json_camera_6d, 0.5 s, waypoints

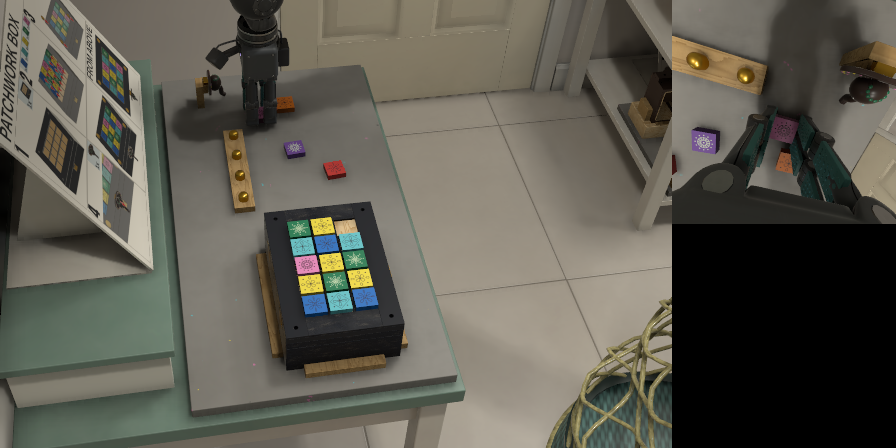R -129 -198 1634, -4 68 73, -17 -73 66, 30. Camera 1916, 3 -68 -74
{"arm": {"position": [-0.129, -0.198, 1.634], "rotation": [-0.984, 0.103, -0.146, -0.175, -0.727, 0.664], "gripper": 0.030}}

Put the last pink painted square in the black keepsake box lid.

{"arm": {"position": [-0.123, -0.202, 1.611], "rotation": [-0.984, 0.103, -0.146, -0.175, -0.727, 0.664], "gripper": 0.026}}
